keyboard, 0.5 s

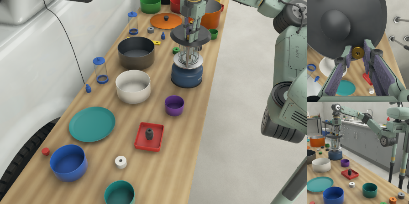R 143 570 943, 1 100 0, 70 0 -71, 23. Base. Camera 847, -1 71 70, 100 1 0

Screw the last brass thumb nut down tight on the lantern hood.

> w1 e1 z13
